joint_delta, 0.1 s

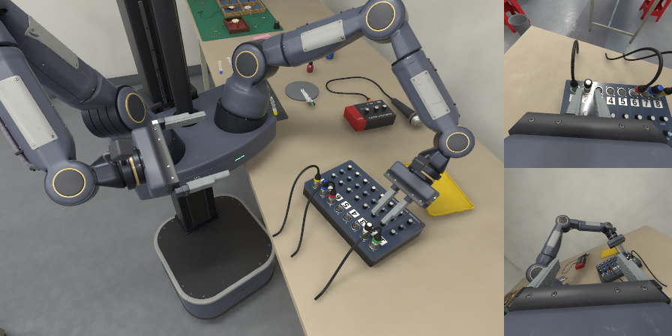R joints 39 10 23 124 64 77 70, 362 -104 375, 14 99 -7, 90 -16 -41, 110. L joints 26 53 12 71 13 68 62, 549 229 117, -5 -69 -72, -100 6 1, 21. Torso joints 557. Base. Camera 760 -275 768, -58 37 -73, 56 83 -2

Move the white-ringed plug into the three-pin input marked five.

L499503500505501490499500 B500500500
